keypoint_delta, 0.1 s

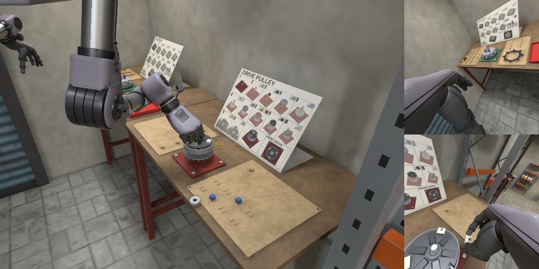R -22 465 757, 16 97 19, 74 1 -67, 5, tips 15 32 124, 21 59 125, 5 45 63, -12 43 56, -28 40 51. L -776 334 1184, 0 100 0, -6 0 -100, 96, tips 15 12 123, 26 -105 124, 5 -106 125, -16 -106 122, -40 -102 103. Base. Camera 594, 0 50 87, 100 0 0

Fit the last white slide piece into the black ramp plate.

R478503535523500487502500484t501512496i499489496m500500500r500500500l500500500 L500500500501500500501500500 B500500500
